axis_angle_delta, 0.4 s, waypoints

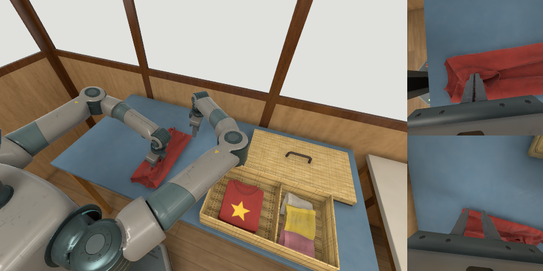R 743 -156 902, 9 17 -98, -99 -8 -11, 37. L 493 -18 838, 0 35 -94, 100 0 0, 3. Base. Camera 64 -476 1658, 64 26 -72, 38 -93 1

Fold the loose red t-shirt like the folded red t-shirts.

right position: 0.0 0.0 0.0; rotation: -1.00 -0.01 0.07 0.1
left position: 0.0 0.3 -0.4; rotation: 1.00 -0.03 0.00 1.1; gripper: 0.0
base: 0.0 0.0 0.0
